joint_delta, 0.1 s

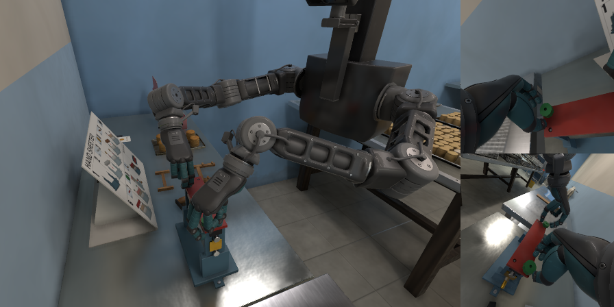R joints 82 11 -62 45 91 -76 -47, 692 -31 193, 1 0 -100, 25 97 0, 28, tips 8 28 123, 23 71 125, 6 72 125, -10 40 66. L joints 76 24 -60 69 44 -78 42, 732 157 190, 1 -1 -100, -100 -8 -1, 35, tips 15 -22 125, 23 -72 125, 7 -71 125, -10 -40 66. Torso joints 331. Base. Camera 949 498 588, -54 -69 -48, -80 61 3

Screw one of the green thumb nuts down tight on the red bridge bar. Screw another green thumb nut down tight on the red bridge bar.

R487529502553499495523490t505502501i500489500m500489500r500500499 L507467489492451442610501t500500500i500500500r500500499 B500500500
